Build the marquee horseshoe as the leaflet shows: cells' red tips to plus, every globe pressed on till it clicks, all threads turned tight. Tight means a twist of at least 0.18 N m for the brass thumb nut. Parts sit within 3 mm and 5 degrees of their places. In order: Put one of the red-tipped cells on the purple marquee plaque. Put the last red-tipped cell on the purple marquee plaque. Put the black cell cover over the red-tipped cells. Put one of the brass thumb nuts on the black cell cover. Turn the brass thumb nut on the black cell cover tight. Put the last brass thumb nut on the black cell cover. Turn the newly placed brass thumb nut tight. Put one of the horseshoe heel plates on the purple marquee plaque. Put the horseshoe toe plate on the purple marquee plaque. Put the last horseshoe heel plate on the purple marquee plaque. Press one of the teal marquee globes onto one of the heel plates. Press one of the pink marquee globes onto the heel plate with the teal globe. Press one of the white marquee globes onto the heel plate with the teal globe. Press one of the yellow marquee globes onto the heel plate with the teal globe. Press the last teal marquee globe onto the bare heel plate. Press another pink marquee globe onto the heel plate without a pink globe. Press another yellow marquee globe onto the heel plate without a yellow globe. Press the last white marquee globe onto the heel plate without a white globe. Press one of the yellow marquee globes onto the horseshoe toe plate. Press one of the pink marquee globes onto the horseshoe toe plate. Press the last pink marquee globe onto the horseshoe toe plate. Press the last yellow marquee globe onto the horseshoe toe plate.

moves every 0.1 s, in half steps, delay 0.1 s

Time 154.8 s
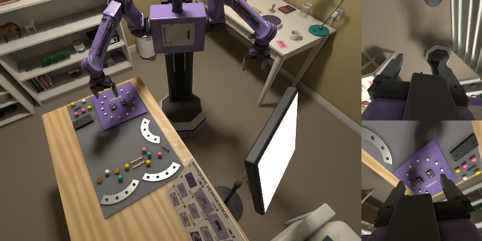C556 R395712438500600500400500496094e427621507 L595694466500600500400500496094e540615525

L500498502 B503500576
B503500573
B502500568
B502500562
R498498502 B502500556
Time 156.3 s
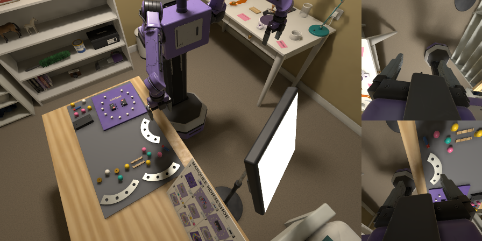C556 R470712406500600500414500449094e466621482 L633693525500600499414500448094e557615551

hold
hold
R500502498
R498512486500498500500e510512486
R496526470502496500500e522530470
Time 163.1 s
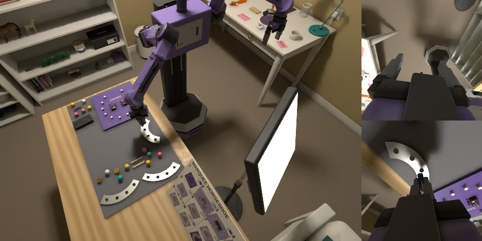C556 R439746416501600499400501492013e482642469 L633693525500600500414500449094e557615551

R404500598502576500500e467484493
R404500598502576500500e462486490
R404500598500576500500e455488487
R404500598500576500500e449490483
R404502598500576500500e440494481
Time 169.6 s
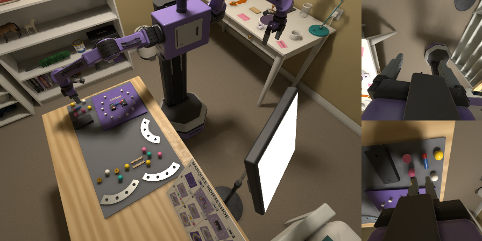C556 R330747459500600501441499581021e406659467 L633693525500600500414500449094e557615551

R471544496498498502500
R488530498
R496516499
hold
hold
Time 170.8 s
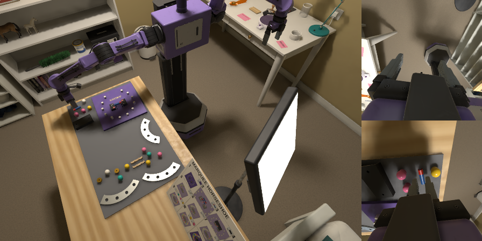C556 R323757459500600500441500580021e398667471 L633693525500600500414500449094e557615551

R500544500
R500538500
R500528500
R500514498
R500506500
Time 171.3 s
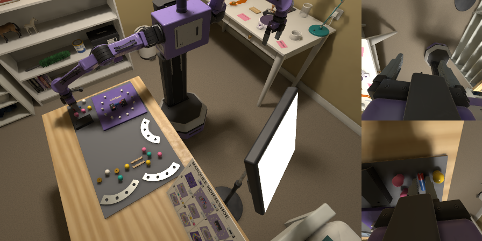C556 R323764459500600500441500581021e396671473 L633693525500600500414500449094e557615551

hold
hold
hold
R500500500500500500479
hold
hold
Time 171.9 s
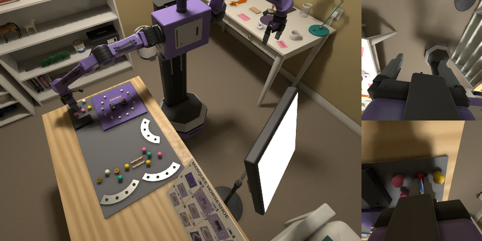C556 R323765459500600500441500581013e396671473 L633693525500600500414500449094e557615551

hold
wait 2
R500488500
R502470500
R508440499e525470480
R518416501e540454472
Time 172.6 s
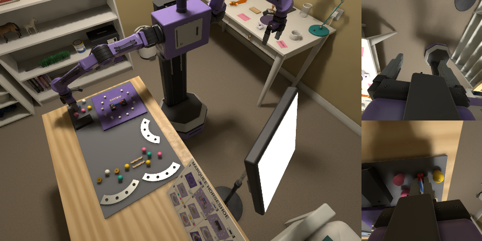C556 R323762459500600500442500581013e396670473 L633693525500600500414500449094e557615551

R547412501500502500500
R577422500500504500500
R607446500500506500500
R628470501502508498500
R638488501502508498500e610440465
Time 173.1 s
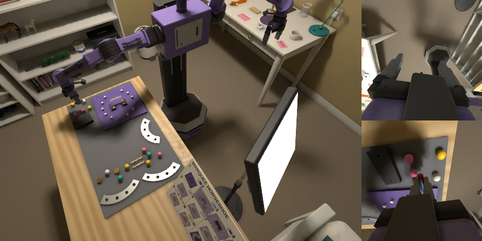C556 R336747458499600499443500582013e409657465 L633693525500600500414500449094e557615551

R642496501502508498500e613450471
R642500501502508498500
R642500503502508498500
R644502502502508498500
R642502501502508498500e612464503
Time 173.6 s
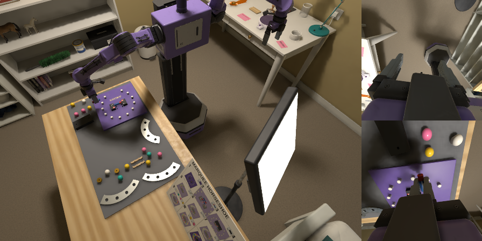C556 R365746458500600500449500586013e433646460 L633693525500600500414500449094e557615551

R636508502502508498500e606472508
R626518501502508498500e593480510
R601532501e566490508
R575542501e539500502
R543540502e516508496
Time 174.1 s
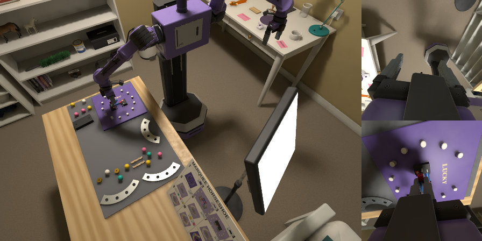C556 R390749458500600500453500588013e453640461 L633694525500600500414500449094e557615551

R522532501
R508520501
hold
hold
R500500500
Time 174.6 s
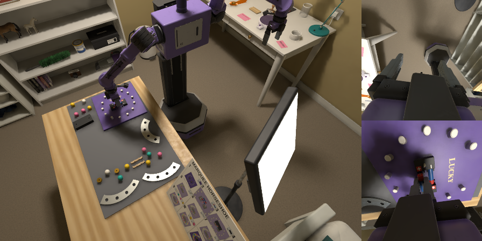C556 R394754458501600500453500588013e454641460 L633693525500600500414500449094e557615551

hold
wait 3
R498502500498500502500
R498504500
R498508502
R500512502
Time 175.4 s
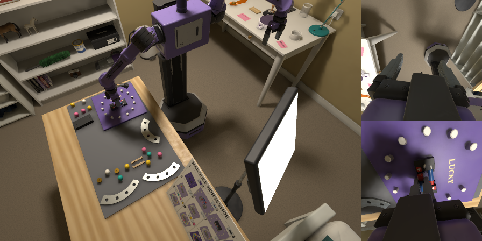C556 R394755458500600500453500588013e454641460 L633693525500600500414500449094e557615551

R500514502
R500514500
R500514500
R500514500
R500514500
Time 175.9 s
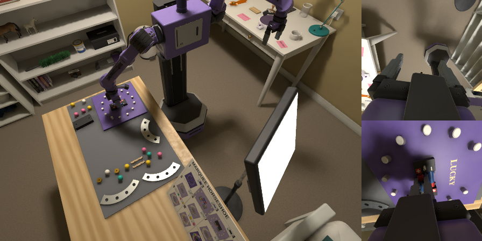C556 R394758458500600500453500588013e453642459 L633693525500600500414500449094e557615551

R500514500
R500514500
R500512500
R500508500
hold
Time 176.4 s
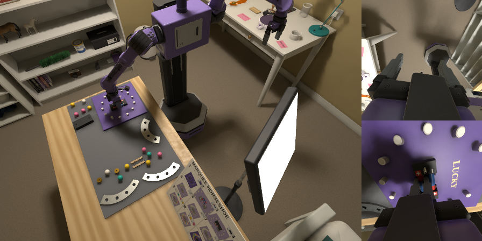C556 R394761458500600500453500588013e451644458 L633693525500600500414500449094e557615551

hold
hold
R500502500500500500510
R500502500500500500504
hold
hold
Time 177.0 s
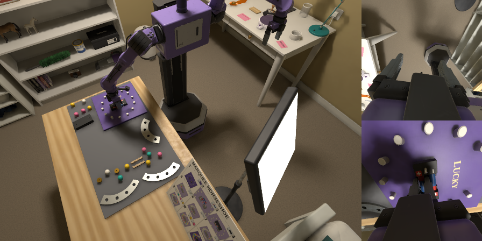C556 R394761458500600499453500588017e451644458 L633693525500600500414500449094e557615551

R500498502
R500486500
R500470500
R498446500e529476516
R495426497500500500540e536470521
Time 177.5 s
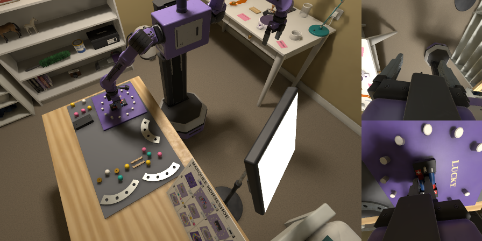C556 R394759458500600500453500588017e452643459 L633693525500600500414500449094e557615551

R472426486500498500540e518480513
R445438470500498500540
R410460455502496500517
R388480442502494500500
R375492436500492500500e408542480
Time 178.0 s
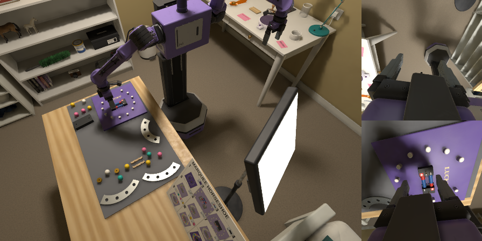C556 R384746453500600500452500588072e453640461 L633694525500600500414499449094e557615551

R370498433500492500500e402550482
R370498433500492502500e397556487
R373500434500492502500e392560496
R375510436498492502500e389566505
R382524439498492502500e391574513
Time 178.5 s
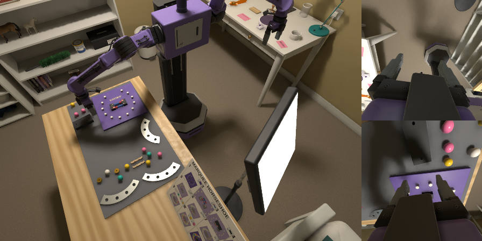C556 R358745439500600501447499585072e432650458 L633693525500600500414500449094e557615551

R405540450e405576514
R432552464
R462550479496498501500
R482540489
R495524495
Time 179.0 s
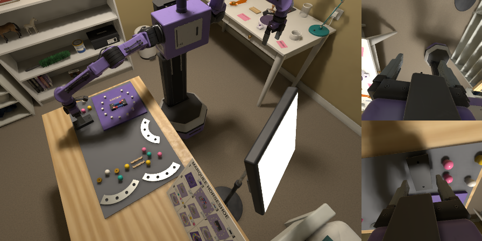C556 R341754431500600501444499583072e413664460 L633693525500600500414500449094e557615551

hold
hold
hold
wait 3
R500508500
R502520500
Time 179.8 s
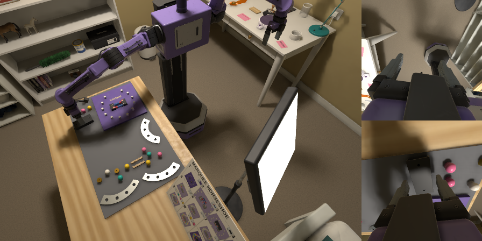C556 R341756431500600500444500583072e412666461 L633693525500600500414500449094e557615551

R502532500502500500500
R502538500
R500532500
R500524500
R500512500
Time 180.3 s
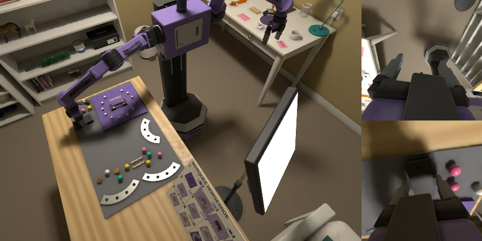C556 R341761430500600500444500583072e410670461 L633693525500600500414500449094e557615551

R500506500
hold
hold
hold
R500500500500500500460
R500500500500500500460
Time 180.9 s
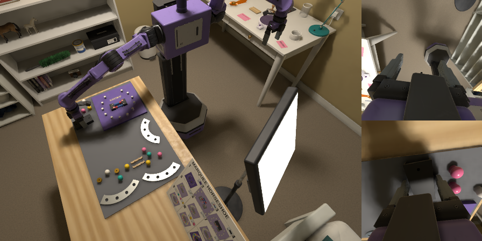C556 R341763430500600500444500583072e410671461 L633693525500600500414500449094e557615551

R500500500500500500460
R502500500500500500490
R500500500500500500490
R500500500500500500490
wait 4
R500484500
R502466502
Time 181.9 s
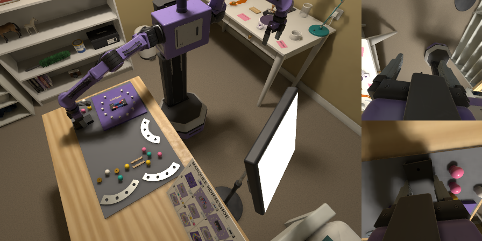C556 R341763430500600500444500583057e410671461 L633693525500600500414500449094e557615551

R505436503
R513412508e535442493
R538406523500502500500e558428485
R565416539500504500500
R591442555500508500500
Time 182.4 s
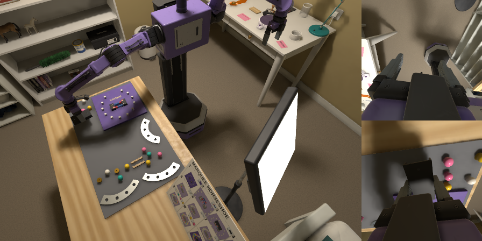C556 R345749432500600500444500583057e415662460 L633693525500600500414500449094e557615551

R609466566502508500500
R618486573502508500500e609436496
R623496576502508498500e606446502
R625500576502508498500e602452509
R625504576502508498500e598454518
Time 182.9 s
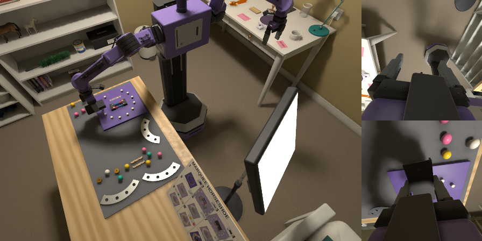C556 R365743444499600499448500586057e437646458 L633693525500600500414500449094e557615551

R621510575502508500500e590464519
R612520570
R587536556502504500500
R561548539
R534548521502502498500
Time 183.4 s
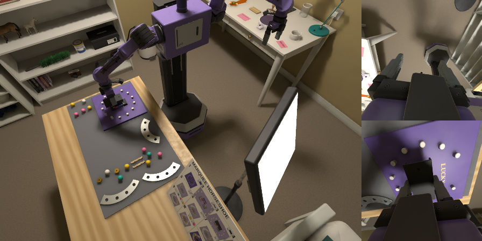C556 R390747459499600499453500588057e454639462 L633693525500600500414500449094e557615551

R516538510
R505522503
R502510502
hold
hold
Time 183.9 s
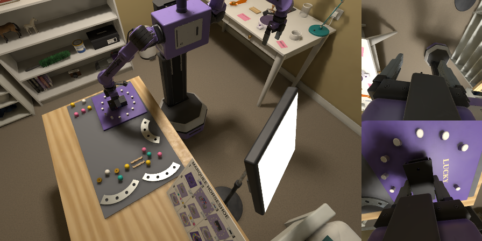C556 R392753461500600500453500588057e453640461 L633693525500600500414500449094e557615551

hold
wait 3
R498500500
R498504500
R498510500
R498512500
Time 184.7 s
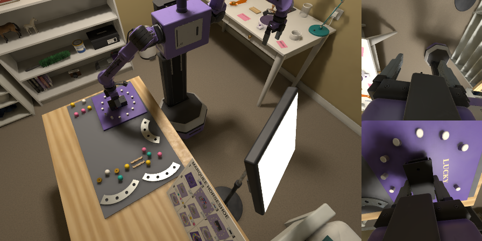C556 R392754461500600500453500588057e453640461 L633693525500600500414500449094e557615551

R500514500
R500514500e497512492
R500514500
R500514500
R500514502
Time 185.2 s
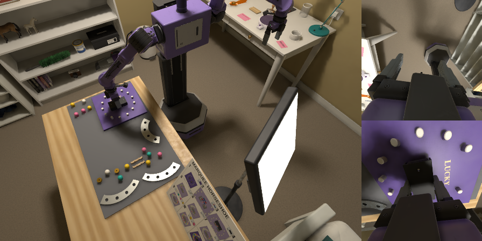C556 R392757461500600500453500588057e452642459 L633693525500600500414500449094e557615551

R500514502
R500512500
R500510500
R500506500
R500504500
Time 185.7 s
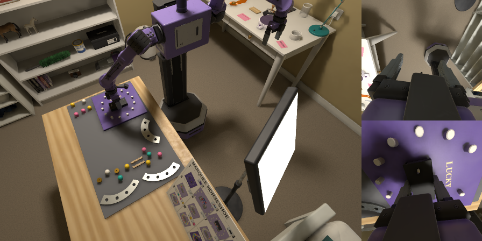C556 R392759461500600500453500588057e450643459 L633693525500600500414500449094e557615551

hold
hold
R500500500
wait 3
R500500500500500500511
hold
hold
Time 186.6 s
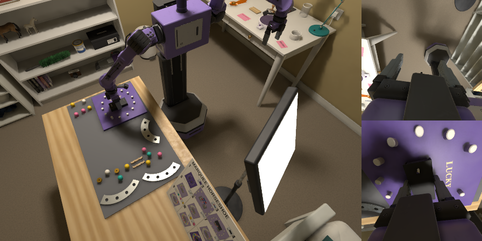C556 R392759461500600500453500588068e450643459 L633693525500600500414500449094e557615551

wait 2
R500490500
R500476500
R498454500
R496436499
R476434489500494500500e514478514
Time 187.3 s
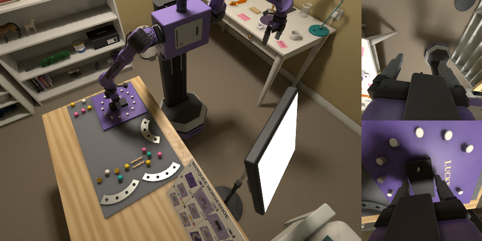C556 R392756461500600500453500588068e451641460 L633693525500600500414500449094e557615551

R450442477500488500500e490494503
R418462464500480500500e456512490
R394478455500474500500e429524486
R381492451500468500500e413534485
R377496450500466500500e405540488
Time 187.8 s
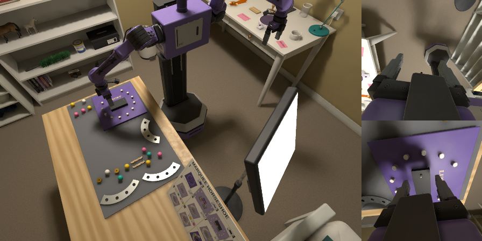C556 R383746457500600500447500585068e448640460 L633694525500600500414499449094e557614551

R377498448500466500500e402544493
R377498448500466500500e401548499
R377500446498464500500e398552507
R377502448498464502500e397558514
R381502449498466502500e398560521
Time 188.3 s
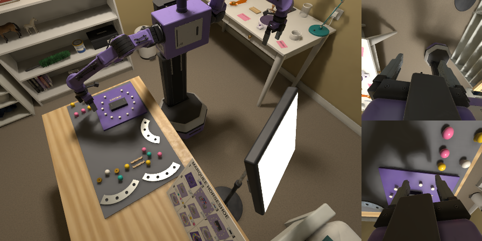C556 R355745445501600501426500568068e427650459 L633693525500600500414500449094e557614551

R390500454498470502500e403562529
R405500458498478502500
R422500465498484502500
R443500474
R463498483
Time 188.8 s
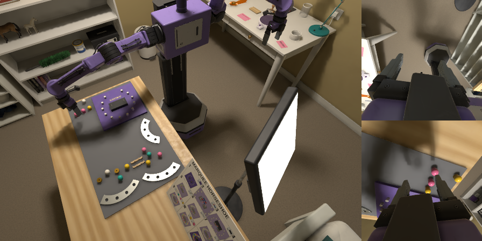C556 R335745437501600501415500552068e407663465 L633693525500600500414500449094e557615551

R480498489
hold
hold
hold
hold
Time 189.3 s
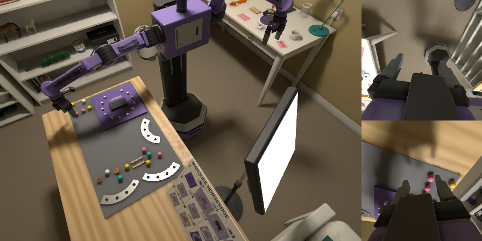C556 R328745434500600500413500550068e402667468 L633693525500600500414500449094e557615551

B502500500
B508500500
B516500500
B526500500
R503502495 B535500500
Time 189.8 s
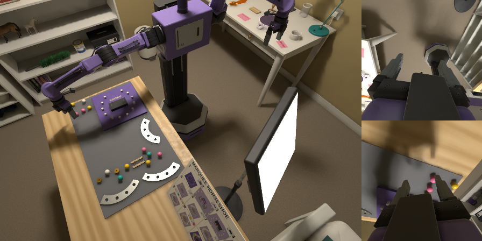C556 R330745430500600500414500550068e403667465 L635693521500600499414500449094e559615548

B543500500
B550500500
B557500500
B562500500
B565500500
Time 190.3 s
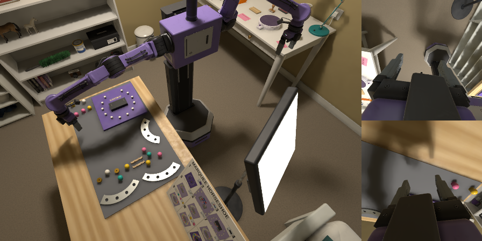C556 R344745408500600500414500550068e416667444 L649693499500600499414500449094e571615528

B568500501
B570500501
B570500500
B569500500
B567500500
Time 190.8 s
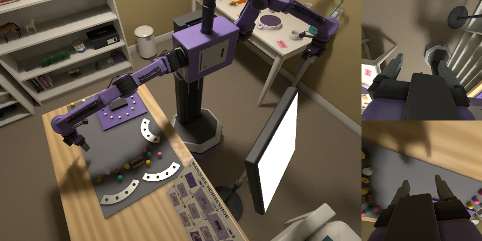C556 R363745376500600500413500550068e435667413 L668693466500600500414500449094e590615496

B563500500
B558500500
B552500500
B544500500
B536500500
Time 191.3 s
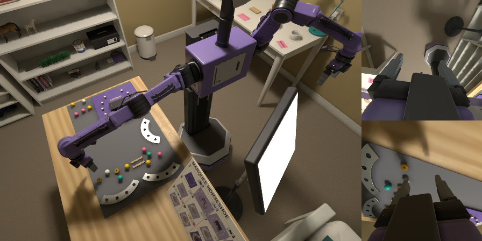C556 R380745348500600500413499550068e452667385 L684694439500600500414500449094e607615468

B528500500
B520500500
B510500500
hold
hold
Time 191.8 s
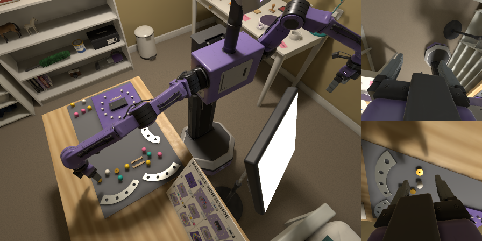C556 R386745338500600501413499550068e459667373 L690694429500600500414500448094e614615457

hold
hold
hold
R504512497500500500471
R504526499
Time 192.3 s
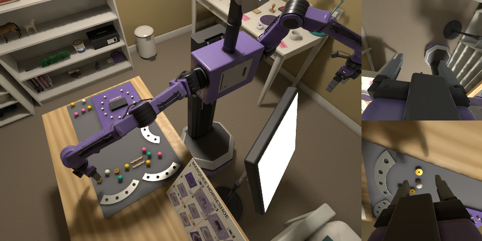C556 R385745339500600500413500550068e458667373 L690694430500600500414500448094e614615457

R508544497
R509554495
R509548493
R508536497
R504518497
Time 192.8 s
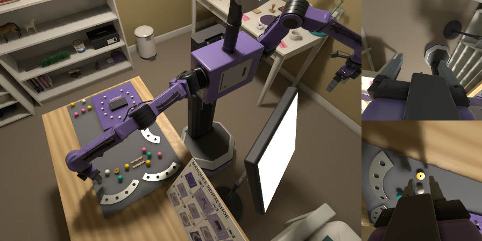C556 R387754338500600500413500550039e458671373 L690693430500600500414500449094e614615457

R502508500
hold
hold
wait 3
R502510500
R502522500
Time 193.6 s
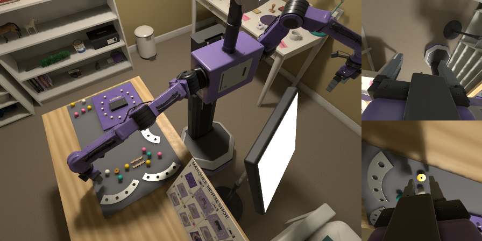C556 R387756338500600500413500550039e458672373 L690693430500600500414500449094e614615457

R502534500
R500542500
R500538500
R500528500
hold
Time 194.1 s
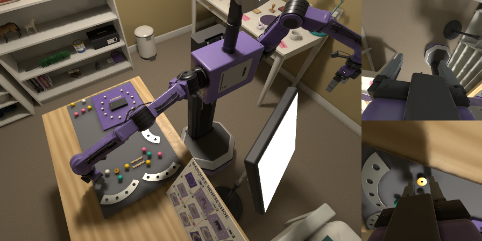C556 R387762338500600500413500550039e456676374 L690693430500600500414500449094e614615457

hold
hold
R500500500
R500500500500500500461
hold
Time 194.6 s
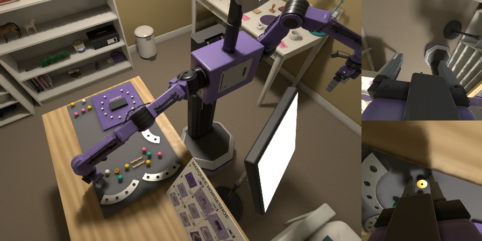C556 R387764338500600500413500550039e456677375 L690693430500600500414500449094e614615457

R500500500
hold
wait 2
R500486500
R500468500
R502438502500496500500
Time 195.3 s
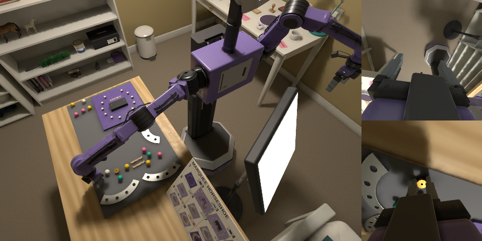C556 R387763338500600500413500550023e456677375 L690693430500600500414500449094e614615457

R503414510500492500500
R507406533500478500500
R512416567500462500500e544420481
R517440601500444500500e547420487
R521464624500434500500
